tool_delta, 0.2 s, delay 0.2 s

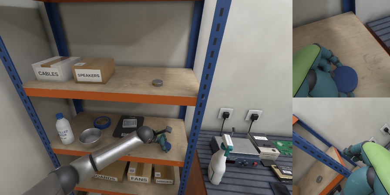R 272 59 190, -69 18 70, 72 10 69, 96, tips 15 -12 123, 21 106 124, 4 106 125, -13 107 122, -28 104 102. L 107 605 546, 45 89 -5, -12 0 -99, 34, tips 15 -12 125, 15 -80 126, 6 -44 74, -10 -41 66, -22 -39 60. Camera 630, 0 49 87, 100 0 0

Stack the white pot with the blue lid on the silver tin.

R500500500 L504500493500500500483t500486498i501515498m500500495r500500495l501500495
